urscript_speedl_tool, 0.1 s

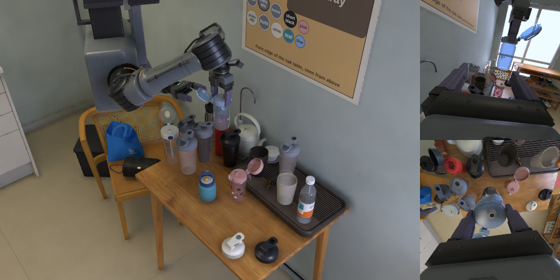R 27 958 1482, 0 100 0, 68 0 -74, 67. L -80 1053 1676, 76 -14 -63, -64 1 -77, 94. Base. Camera 1410, -1 62 78, 100 2 0

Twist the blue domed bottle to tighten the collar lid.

speedl(in_tool([0.019, -0.017, -0.165, 0.00, 0.00, -1.77]), a=5) # right
rq_move(101) # right
speedl(in_tool([0.014, -0.030, 0.199, -1.07, -0.21, -0.15]), a=5) # left
rq_move(0) # left
set_base([0.000, 0.000, 0.00])
